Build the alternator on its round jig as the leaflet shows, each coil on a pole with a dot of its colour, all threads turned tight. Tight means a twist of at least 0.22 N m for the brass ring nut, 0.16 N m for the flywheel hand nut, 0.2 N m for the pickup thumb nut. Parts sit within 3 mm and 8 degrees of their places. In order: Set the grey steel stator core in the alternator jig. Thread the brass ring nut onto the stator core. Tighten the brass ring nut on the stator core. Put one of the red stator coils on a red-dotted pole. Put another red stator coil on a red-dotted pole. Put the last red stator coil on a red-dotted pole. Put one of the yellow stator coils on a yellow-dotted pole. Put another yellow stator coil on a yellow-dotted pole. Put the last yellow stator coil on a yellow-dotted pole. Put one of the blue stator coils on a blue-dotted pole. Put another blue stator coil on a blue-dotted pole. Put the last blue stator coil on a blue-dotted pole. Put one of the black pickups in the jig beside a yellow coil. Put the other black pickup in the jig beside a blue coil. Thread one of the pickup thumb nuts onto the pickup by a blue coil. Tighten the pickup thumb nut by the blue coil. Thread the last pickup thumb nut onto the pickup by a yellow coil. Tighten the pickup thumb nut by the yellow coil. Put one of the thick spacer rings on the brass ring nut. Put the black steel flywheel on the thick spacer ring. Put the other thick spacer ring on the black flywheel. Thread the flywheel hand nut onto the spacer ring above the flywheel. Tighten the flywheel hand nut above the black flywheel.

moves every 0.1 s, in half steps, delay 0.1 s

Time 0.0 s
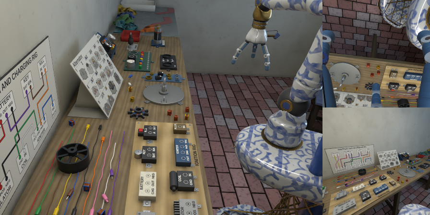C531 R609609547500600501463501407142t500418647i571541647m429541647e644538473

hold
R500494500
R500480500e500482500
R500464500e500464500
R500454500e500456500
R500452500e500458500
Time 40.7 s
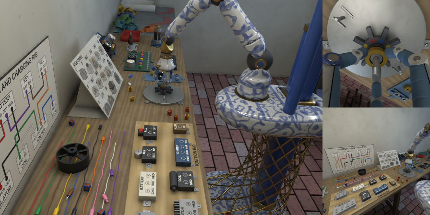C531 R516664591499600499484501599033t500475646i522512646m480513646e566543561

R500498498500606498500
R500498500500608498500e490506477
R500498500500606500500
R500498500500606500500
R500498500500606498500
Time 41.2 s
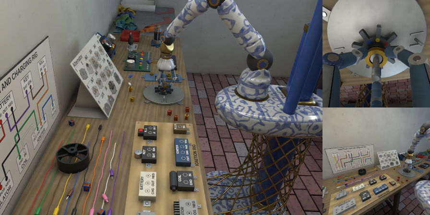C531 R516664591499600499574501567033t500475646i522512646m480513646e563545554

R500498500498608498500
R500498500500606500500
R500500500500608498500
R500500500500606498500
R500498500500598500500
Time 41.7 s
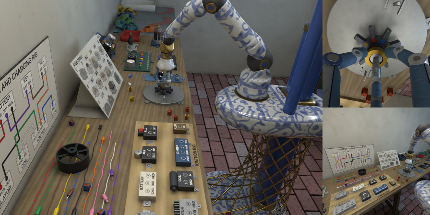C531 R516664591499600499597500475033t500475646i522512646m480513646e559549545

R500498500500562500500
R500498500500524500500
Rt500511496i485491492m513491494
Rt500509497i487493494m510493495
hold
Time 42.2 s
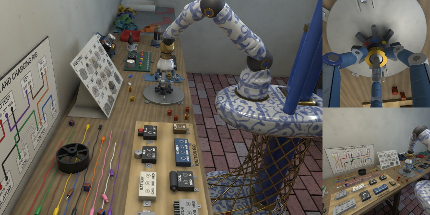C531 R516664591499600499574500433033t500475646i522512646m479512646e557551541

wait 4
R500498500500504498500t500505498i494496497m505496498
R500496500500500498500t500499500i499500500m501500500
R500498500500458500500i501500500m499500500
R502498500500410500500t500499500i501501500m499501500
R502498502500386500500t500498500i502500500m498501500
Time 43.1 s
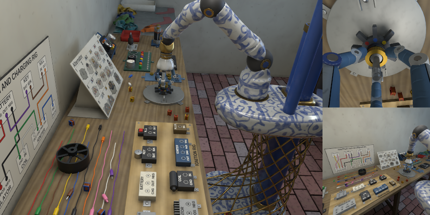C531 R516664591500600499581500442036t500473647i523514647m478513647e557551542

R500500500500382502500t500498500i502501500m498502500
R500500500500382502500t500496500i503501500m497502500
R502498500500384500500t500497500
R500498500500384500500i502501500m498501500
R500498500500382500500
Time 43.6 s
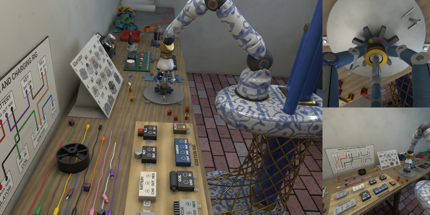C531 R516664591500600500590500543044t500469647i526515647m475515647e561546550

R500500500498384500500
R500500500498382500500
R500498502498384502500m499500500
R502498500500384502500
R500500500500384500500
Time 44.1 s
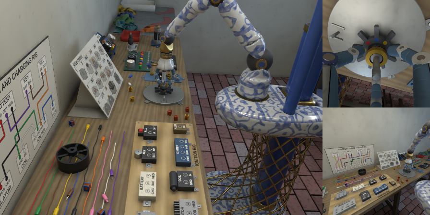C531 R516664591500600500503500600046t500469647i527515647m473515647e565544559

R500500500500382500500
R500500500498384500500
R500500500498384500500
R500500500500384500500
R500500500500384500500
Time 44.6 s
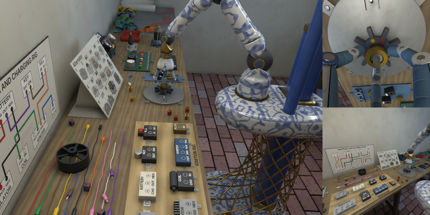C531 R516664591500600499413500549046t500469647i527515647m473515647e569543568

R500498500500382500500
R500500500498384500500
R500500500498384500500
R500500500500384500500
R502500500500382500500e515506539
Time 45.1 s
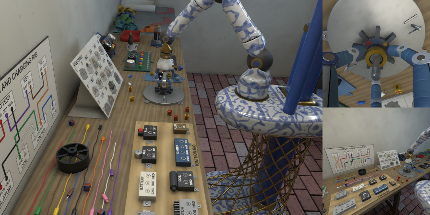C531 R516664591500600499416499446046t500469647i527515647m473515647e572543576

R502500500500382500500
R500500502498382500500
R500500500498382500500
R500500500500384500500
R500500500500384500500
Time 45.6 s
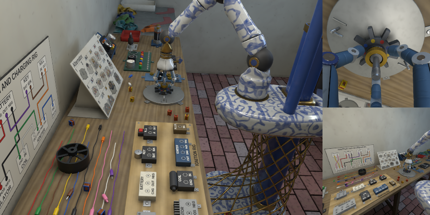C531 R516664591500600499509499400046t500469647i527515647m473515647e576545586

R500498498498386500500
R500500500498384500500
R500500500500382500500
R500500500500390500500
R500500500500432500500
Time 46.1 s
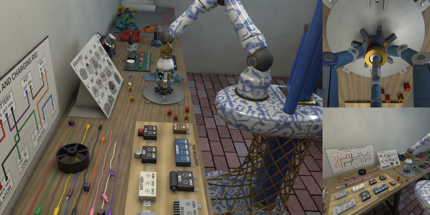C531 R516664591500600500592500462046t500469647i527515647m473515647e579550595

R500500500498474500500
hold
hold
hold
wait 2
R502502500
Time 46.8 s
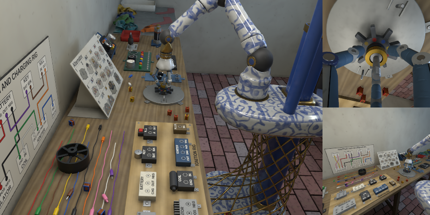C531 R516663591500600499600500492046t500469647i527515647m473515647e580551598

hold
R500500500
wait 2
R500500500502502500500t500505500i495497500m505497500
R500500500502504502500
R500500500500506502500t500505500m505497500
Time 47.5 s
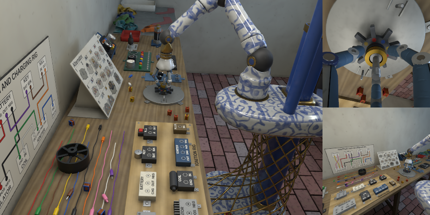C531 R516664591500600500600500491045t500470647i526515647m473515647e580551597

R500498500500510500500t500505500i495497500m505497500
R498498500500514500500t500503499i496498499m503498499
R498500500500518500500t500506497i491496496m508496496
R500500500500528500500t500510496i487493494m512493494
R500500500500540500500i487493494m512492494
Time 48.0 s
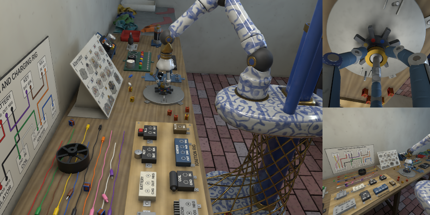C531 R516664591499600500598500480035t500474647i522512647m478513647e580550596

R500498500500560500500i487493494
R500498500500578500500
R500498500502592502500t500510496i485493493m513492494
R500498500502602500500t500511495i484492492m515490492
R500498500500606500500t500513495i482491492m516489492
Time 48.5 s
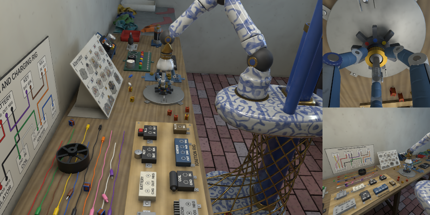C531 R516664591499600500569501428033t500475646i522512646m479512646e578547591

R500498500500606500500
R500498500500606502500t500513495
R500498500500606500500
R500498500500606500500
R500498500500608500500
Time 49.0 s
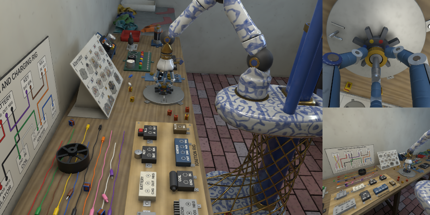C531 R516664591499600500479500402033t500475646i521512646m479512646e575545582

R500498500500608500500
R500498500500606500500
R500498500500606500500
R500498500500608500500
R500498500500608500500
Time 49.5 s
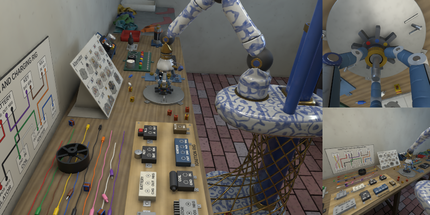C531 R516664591499600500406499465033t500475646i521512646m479512646e571543574

R500498500500606500500
R500498500500606500500
R502498500500606500500
R502498500500606500500
R500498500500606500500
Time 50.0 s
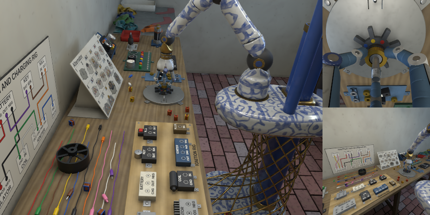C531 R516664591499600500420500559033t500475646i521512646m478512646e568543567

R500498500500606500500
R500498500500608500500
R500498498500606500500m517491491
R500498498500608500500e490504475
R500498500500608500500
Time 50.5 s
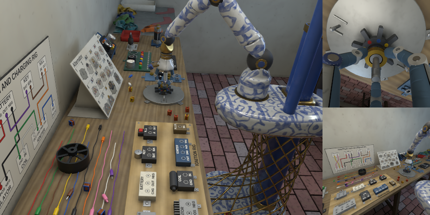C531 R516665591499600500505500600033t500475646i521512646m478512646e565544559

R500498500500606500500
R500498500500606500500
R500498500500606500500
R500498500500606498500
R500500500500606498500
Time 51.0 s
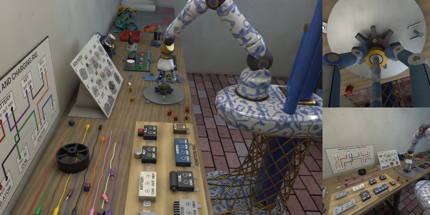C531 R516665591499600500587501550033t500475646i521512646m479512646e561546551

R500500500500606500500
R500498500500608500500
R500500500500608500500
R500498500500598500500
R500498500500562500500
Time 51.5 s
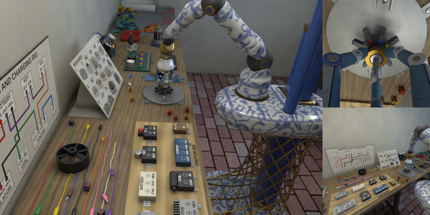C531 R516665591499600500589501455033t500475646i521512646m479513646e557550542

R498498500500524500500
Ri482491491m516489492
hold
R500498500t500509496i486493493m512492494
R500498500498502500500t500503499i495497498m504497498
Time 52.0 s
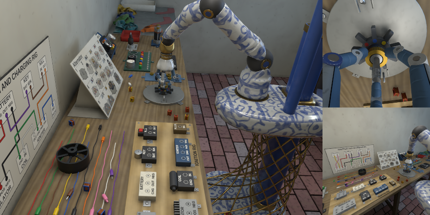C531 R516665591500600500573501431033t500476646i521512647m479512646e556552540

R500498500498498500500t500499500i501500500m500501500
R500498500500458500500t500499500i501501500m499501500
R500500500500412500500t500498500i501501500m499501500
R500500500500388500500t500498500i502500500m498501500
R500500500500386500500t500496500i504501500m496502500
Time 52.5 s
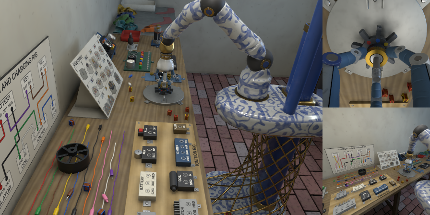C531 R516665591500600500590500457038t500473646i523514647m477514646e557550543

R502498500500386500500i504502500
R502498500500384502500
R500500500498384502500t500499500i501501500
R500500500500384500500
R500498500500386500500
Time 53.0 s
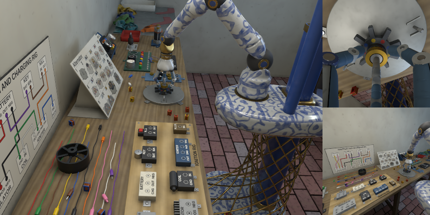C531 R516665591500600500581501559046t500469646i527516647m473516646e561546552

R502498500500384500500
R500500502500386500500
R500500500498386500500
R500500500498386500500
R500498500500386500500
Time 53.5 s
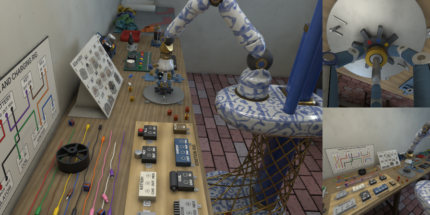C531 R516665591500600500487500599047t500469647i527516647m473516646e565544560

R500498500500384500500
R500500500498384500500
R500500502498386500500
R500500500500384500500
R500500498500384500500
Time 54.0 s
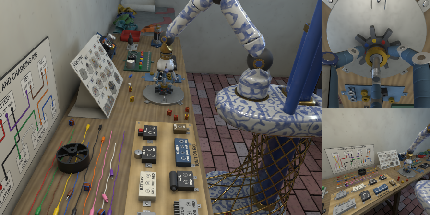C531 R516664591500600500407500537047t500469647i527516647m473516646e569543568

R500500500498386500500
R500500502498386500500e517504541
R500498500500384500500
R502498500500384500500
R502500498498386500500
